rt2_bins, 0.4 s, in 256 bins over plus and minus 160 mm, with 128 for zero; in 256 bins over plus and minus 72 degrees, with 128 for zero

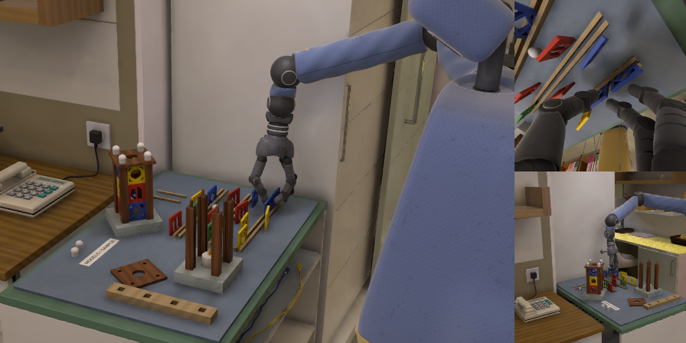R 735 -405 66, -5 21 -98, -55 -82 -15, 30, tips 0 -14 176, 15 56 178, -15 21 178. Base. Camera -287 1128 930, 53 -75 -39, -81 -58 4

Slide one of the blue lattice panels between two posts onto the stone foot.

0 128 128 128 128 128 128 218 128 129 128 128 128 128 128 123 127 128 128 128
